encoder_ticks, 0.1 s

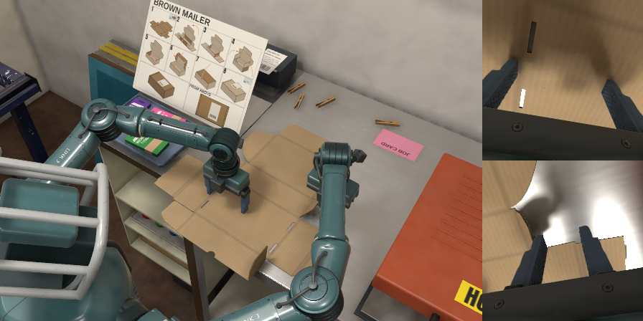R joints 110 35 -100 67 -80 91 -152, 590 -252 71, 14 -1 -99, 5 -100 2, 40. L joints 108 9 -100 78 109 -87 72, 478 -13 15, 0 0 -100, 9 -100 0, 100. Torso joints 267. Base. Camera -92 -545 1041, 51 43 -75, 64 -77 0
3300,2443,908,2809,1137,3085,321,40,3272,2148,909,2936,3283,1062,2872,100,267,0,0,2048

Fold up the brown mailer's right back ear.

3302,2409,900,2808,1150,3076,352,40,3258,2149,900,2937,3275,1075,2869,100,265,0,0,2048
